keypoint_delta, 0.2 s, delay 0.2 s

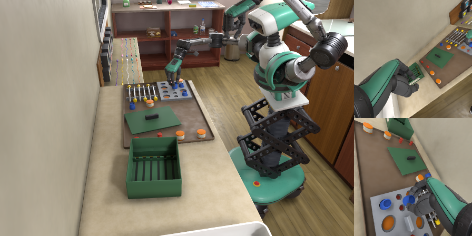R -13 687 1447, 0 100 0, -61 0 -79, 19, tips 15 28 124, 24 63 125, 6 62 126, -10 40 59, -21 40 53. L 208 296 1038, 0 100 0, 100 0 4, 5, tips 15 -32 124, 16 -60 125, 6 -44 75, -10 -40 66, -21 -39 60. Base. Camera 779, 0 54 84, 100 0 0

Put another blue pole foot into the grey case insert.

R453501588491500488509500511t500512497i499495498m500494497r500501498l500500498 L500500500505499500496499500t500500500i500499500m500500501r500500500l500500500
